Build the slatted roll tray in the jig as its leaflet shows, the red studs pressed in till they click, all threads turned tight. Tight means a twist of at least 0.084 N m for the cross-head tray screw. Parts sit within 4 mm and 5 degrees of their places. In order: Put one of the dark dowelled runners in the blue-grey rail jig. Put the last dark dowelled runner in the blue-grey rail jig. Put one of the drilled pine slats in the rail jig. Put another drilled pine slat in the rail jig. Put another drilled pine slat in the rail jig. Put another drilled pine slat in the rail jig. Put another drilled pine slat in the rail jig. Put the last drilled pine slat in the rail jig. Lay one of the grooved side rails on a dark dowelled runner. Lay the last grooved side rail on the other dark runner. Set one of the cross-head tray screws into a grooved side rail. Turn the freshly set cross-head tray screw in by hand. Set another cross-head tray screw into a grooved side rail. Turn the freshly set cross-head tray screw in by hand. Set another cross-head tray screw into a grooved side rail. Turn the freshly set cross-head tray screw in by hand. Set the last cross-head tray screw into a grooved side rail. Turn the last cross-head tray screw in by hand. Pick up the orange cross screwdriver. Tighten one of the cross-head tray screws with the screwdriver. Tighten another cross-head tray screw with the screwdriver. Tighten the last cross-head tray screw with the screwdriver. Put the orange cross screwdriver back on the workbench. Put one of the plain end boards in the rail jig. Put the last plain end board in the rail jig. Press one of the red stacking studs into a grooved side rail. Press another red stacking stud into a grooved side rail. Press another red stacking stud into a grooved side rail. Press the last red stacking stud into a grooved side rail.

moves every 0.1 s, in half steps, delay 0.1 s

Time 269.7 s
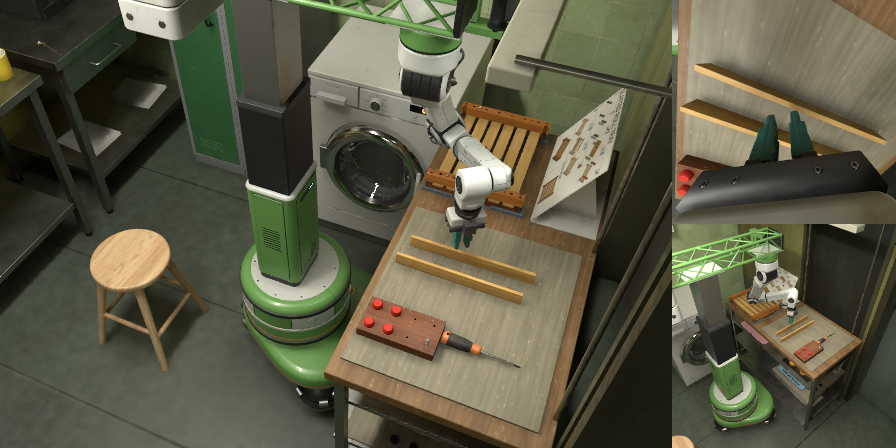C547 R583840546500600500598500519020e579801630

R464498396500480500500e535536382
R464498405500482500500e528526390
R467500413500484500500e537510401
R468500419497484499500e538502408
R468500419497486499500e529500408
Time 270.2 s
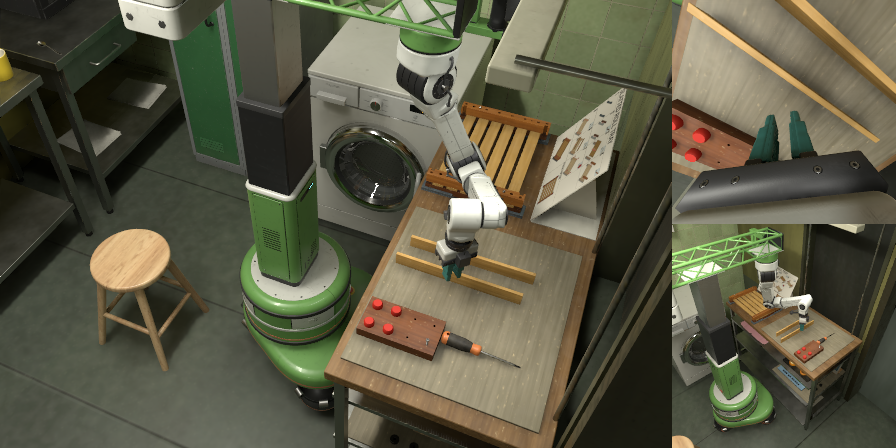C547 R574840520500600501593500536020e590809599

R466500415498486501500e517498404
R464498412498488501500e506496404
R464498412497490499500e493498406
R465500409497492499500e487496408
R464504408497492499500e505480402
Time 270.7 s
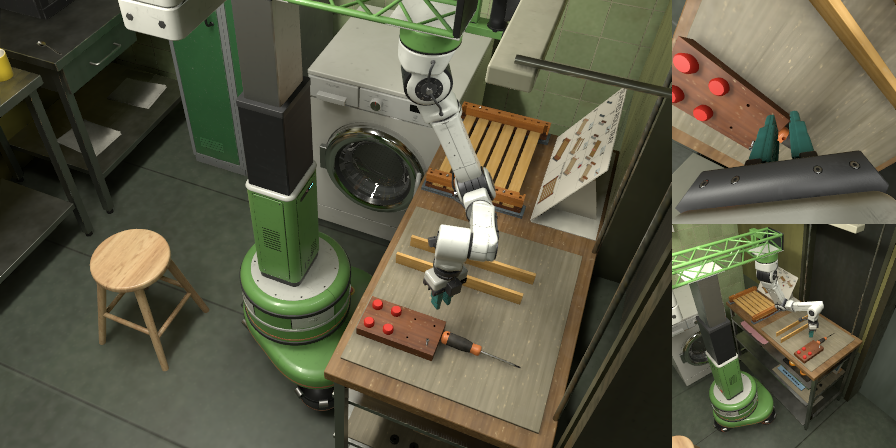C547 R564840498500600501589500546020e593809573

R462508404497494499500e527460393
R469514412497494499500e521460406
R480520440e502478445
R492520470e496494481
hold
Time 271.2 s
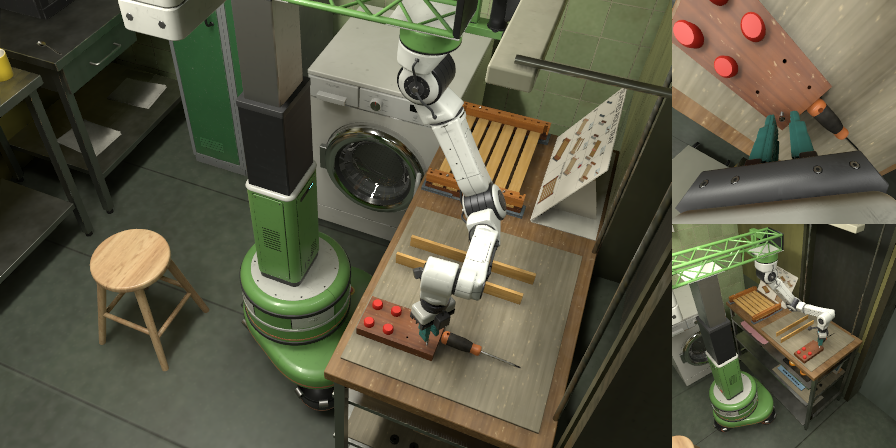C547 R556844478500600501586499551020e594802550

R502502496
hold
hold
R499504503
R498508504
R499508503
